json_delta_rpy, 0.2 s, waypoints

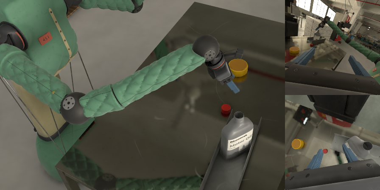R 1049 27 1123, 39 28 -88, 60 -80 1, 63. L 476 451 1237, 54 -83 -13, -82 -55 17, 110. Camera 1382 -904 2141, -43 53 -73, 84 53 -12

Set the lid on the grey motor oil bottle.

{"right": {"position": {"x": -41.2, "y": 60.1, "z": -56.9}, "rotation": {"roll": 0.2, "pitch": -0.3, "yaw": -17.5}, "grip": 0.61}, "left": {"position": {"x": -0.4, "y": 0.0, "z": 0.1}, "rotation": {"roll": 0.1, "pitch": -0.1, "yaw": 0.0}}}
